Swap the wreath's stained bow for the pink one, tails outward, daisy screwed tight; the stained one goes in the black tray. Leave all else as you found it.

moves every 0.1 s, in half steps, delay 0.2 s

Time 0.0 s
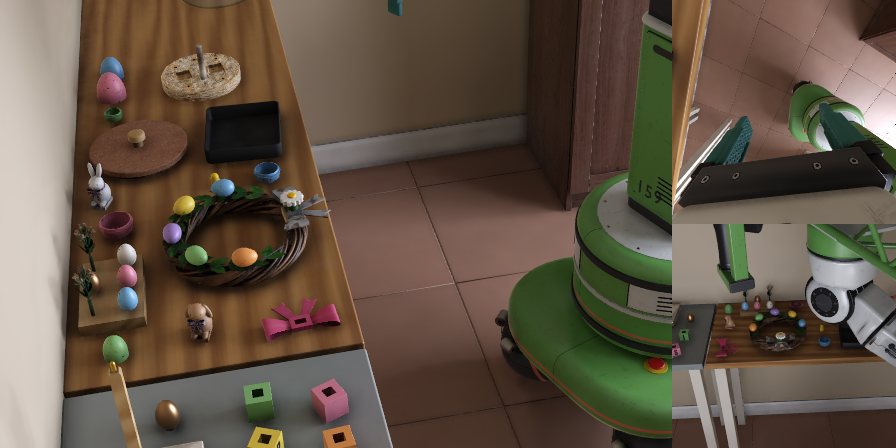C537 R525731732500599510571493570094e603694742

hold
B499499506
B495495520
B491490536
B488486549
B486484557
B486485559
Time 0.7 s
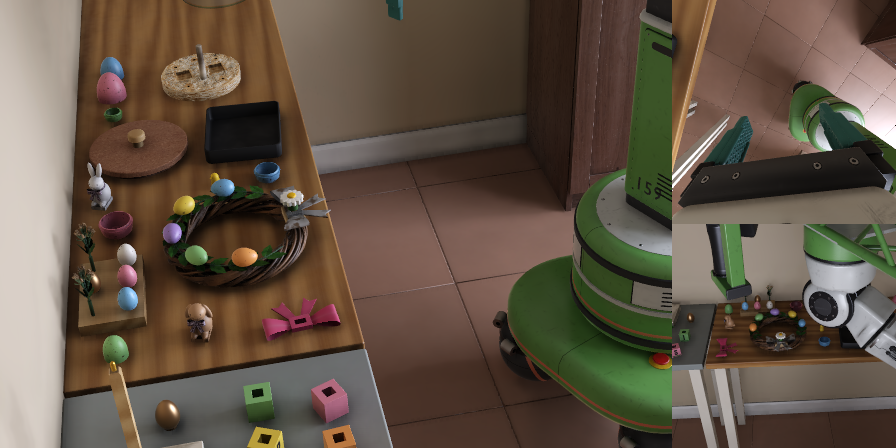C537 R524731727499599510565493576094e602694743

B487486553
B490489541
B494494524
hold
hold
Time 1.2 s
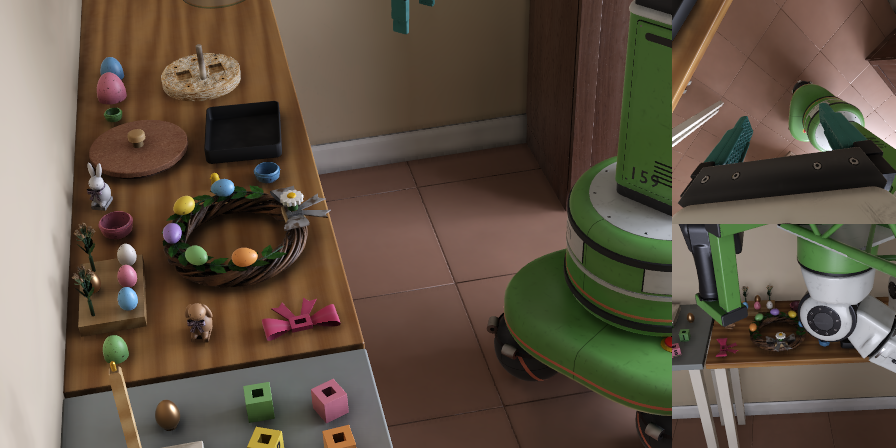C537 R524731715497599510550493586094e597694745

hold
R485500490504500508500
R467500478508500517491
R441502458511498531500
R422504441513498545482e463540483
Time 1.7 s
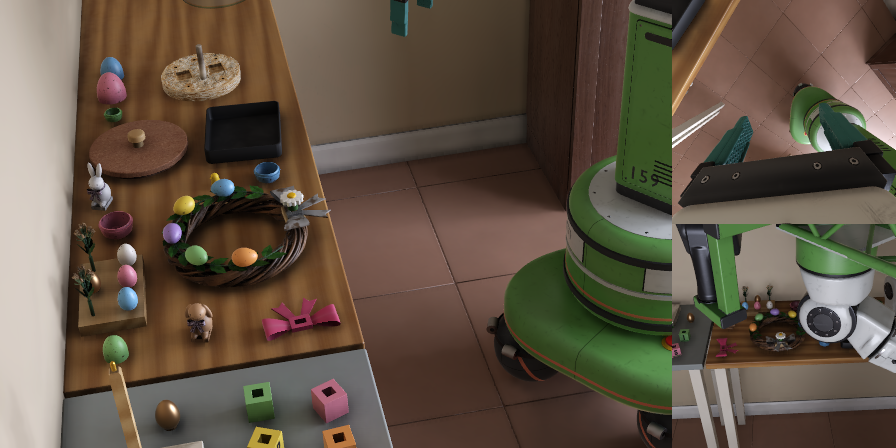C537 R522732713493599512549493587094e596695745

R408504422511496555500e461556469
R402502409506496559475
R407502397497494555500
R415502390488492550484
R425500385483492539500
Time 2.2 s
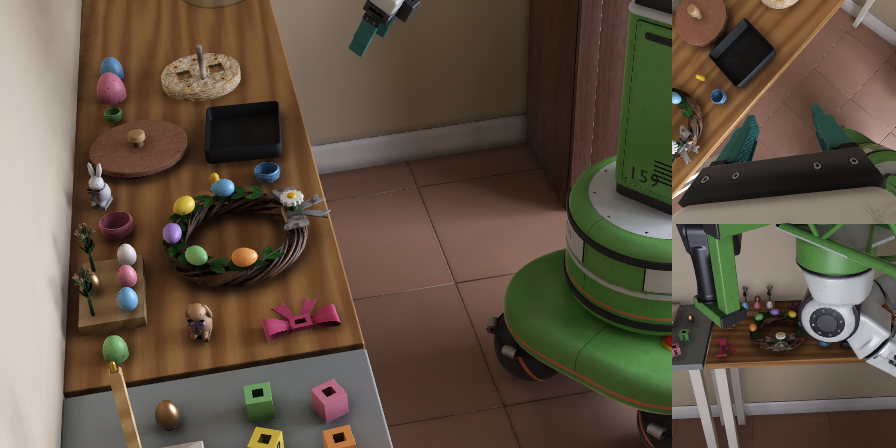C537 R499733694451585519547507588070e586705739

R433498381478490529493
R441502376477490513500e432552436
R448508376477492499500e415546429
R456516379481494485500e402540420
R466524386486494474500e397526417
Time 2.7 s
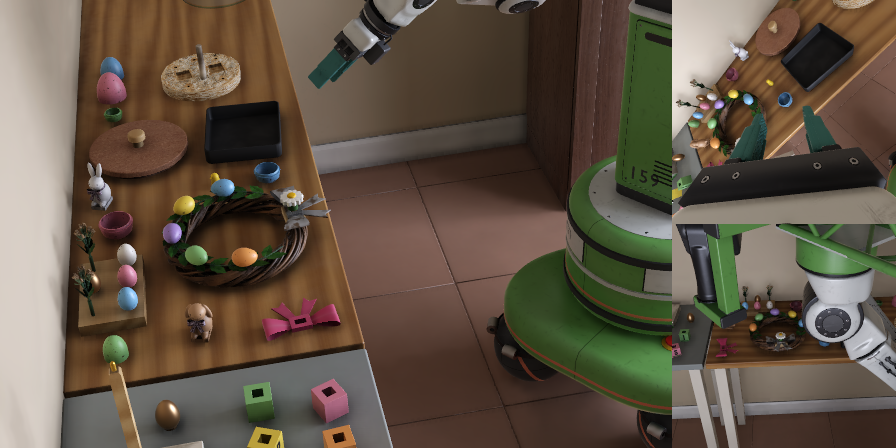C537 R480733663431572501536533587052e572722724

R474530399490496465500e389502429
R482532411496496459500e378466452
R487532419501498455500e367438465
R488532417507498447500e362420451
R489534416511500437500e371428419
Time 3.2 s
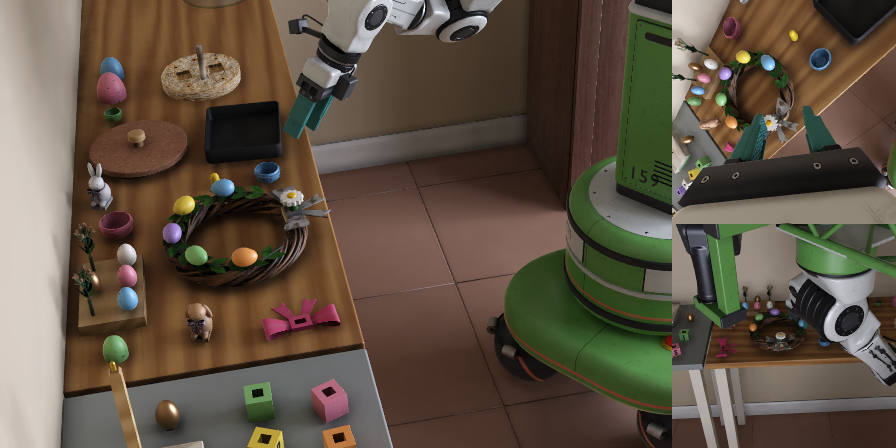C537 R473740638452587492542531585052e542724706

R493524431511500447500e409452413
R498516453508500462500
R500508478504500479500
R500504493
hold
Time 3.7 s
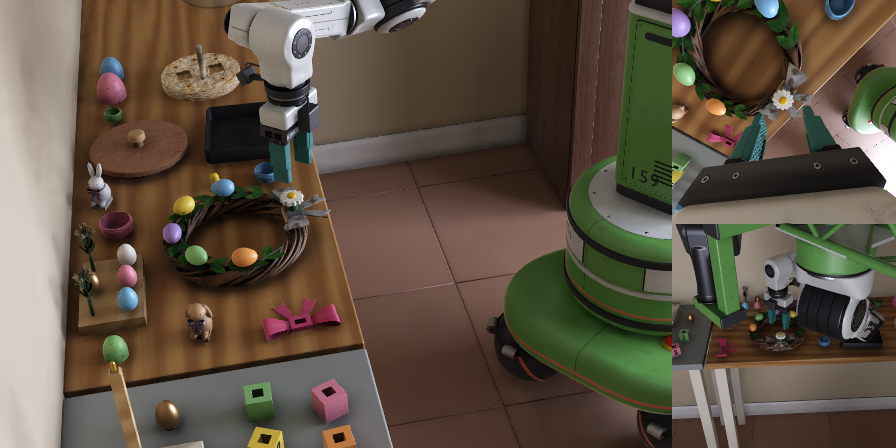C537 R470747618499600500550501587052e514708688

hold
R498510503
R494522506
R490538508
R490550508500500500495e514518500
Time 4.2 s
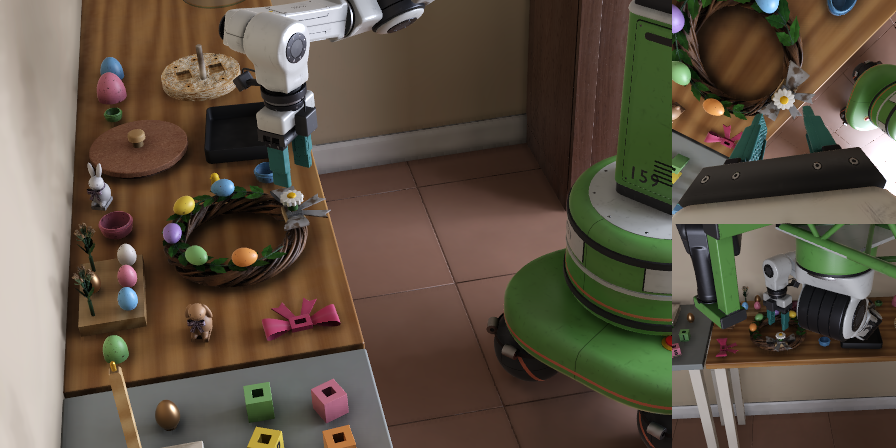C537 R470749618500600500550500587052e513708687

R494552506e517520497
R498546503500500500492e514518497
R499532502
R500518500
hold
